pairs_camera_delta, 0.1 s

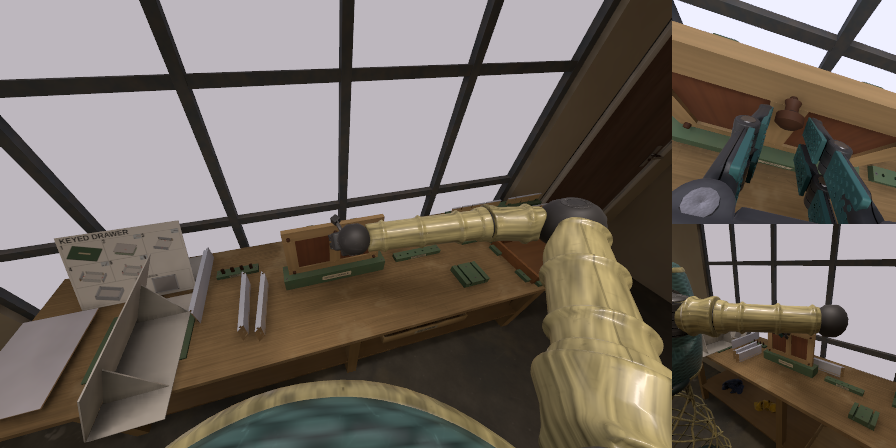R 8 60 822, -17 8 98, 97 -17 18, 35. Base. Head -5 41. Camera 1670, 0 -76 -66

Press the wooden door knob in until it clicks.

position x=+2 y=+7 z=-7 rotation rx=+0.0 ry=+0.0 rz=+0.0 | base forward=+0 left=+0 turn_left=+0.0 | head pan=-0.2 tilt=+0.0
